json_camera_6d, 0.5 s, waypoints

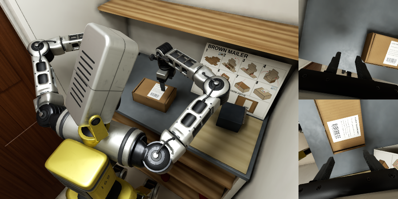R 91 -86 974, 12 57 81, 47 -75 46, 78. L -172 -184 1062, 15 53 83, 87 32 -36, 40. Base. Camera 838, -5 -68 -73
{"right": {"position": [0.091, -0.086, 0.974], "rotation": [-0.875, -0.323, 0.360, 0.469, -0.752, 0.464], "gripper": 0.078}, "left": {"position": [-0.172, -0.184, 1.062], "rotation": [0.464, -0.783, 0.414, 0.873, 0.324, -0.365], "gripper": 0.040}, "base": [0.000, 0.000, 0.000]}

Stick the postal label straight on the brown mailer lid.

{"right": {"position": [0.101, -0.083, 0.955], "rotation": [-0.876, -0.325, 0.357, 0.465, -0.765, 0.445], "gripper": 0.078}, "left": {"position": [-0.172, -0.185, 1.063], "rotation": [0.463, -0.783, 0.414, 0.873, 0.323, -0.365], "gripper": 0.040}, "base": [0.000, 0.000, 0.000]}
